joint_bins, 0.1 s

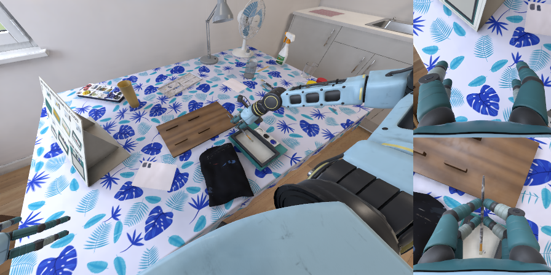R joints -18 109 -9 114 104 -26 77, 474 -364 85, 46 26 -85, 50 -87 0, 0, tips 19 -7 131, 19 9 130, -19 8 130, -19 -9 131. L joints -2 146 -43 140 46 9 149, 351 361 122, 46 -21 -86, -42 -91 0, 112, tips 19 66 131, 19 -66 131, -19 -66 131, -19 66 131. Torso joints 623. Base. Head -26 52. Camera 119 -33 566, 55 -27 -79, -44 -90 0

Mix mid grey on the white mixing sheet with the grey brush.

124 128 133 127 128 127 129 0 128 128 128 128 128 128 128 128 128 128 128 128 128 128 128 128 128 128 128 255 128 128 128 128 128 128 128 128 128 128 128 128 128 128 128 128 128 128
